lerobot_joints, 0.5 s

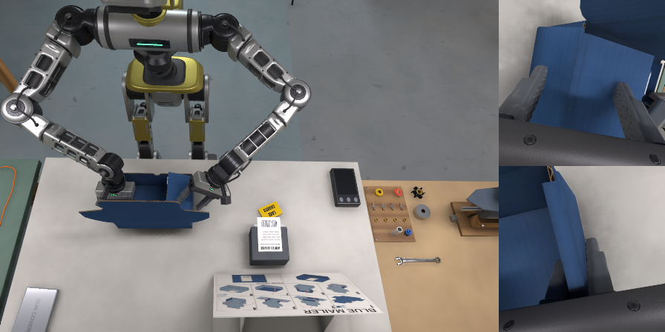R joints 69 31 -95 93 52 -69 72, 496 -116 22, 33 -2 -94, -1 -100 2, 11. L joints 70 52 -93 99 91 -31 46, 499 117 94, 34 -62 -71, 0 -76 65, 70. Torso joints 440. Base. Camera 937 195 1176, -47 10 -88, 4 100 9
{"right_j1.pos": 68.9, "right_j2.pos": 30.6, "right_j3.pos": -95.3, "right_j4.pos": 92.6, "right_j5.pos": 51.6, "right_j6.pos": -69.3, "right_j7.pos": 71.8, "right_grip.pos": 10, "left_j1.pos": 70.3, "left_j2.pos": 51.6, "left_j3.pos": -92.9, "left_j4.pos": 99.0, "left_j5.pos": 90.7, "left_j6.pos": -31.2, "left_j7.pos": 46.5, "left_grip.pos": 63, "t1.pos": 440.3, "forward.pos": 0.0, "left.pos": 0.0, "turn_left.pos": 0.0}

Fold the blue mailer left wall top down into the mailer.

{"right_j1.pos": 67.6, "right_j2.pos": 29.7, "right_j3.pos": -96.4, "right_j4.pos": 91.0, "right_j5.pos": 49.5, "right_j6.pos": -67.8, "right_j7.pos": 72.4, "right_grip.pos": 8, "left_j1.pos": 72.6, "left_j2.pos": 49.0, "left_j3.pos": -95.7, "left_j4.pos": 98.4, "left_j5.pos": 87.4, "left_j6.pos": -31.3, "left_j7.pos": 50.9, "left_grip.pos": 64, "t1.pos": 438.6, "forward.pos": 0.0, "left.pos": 0.0, "turn_left.pos": 0.0}
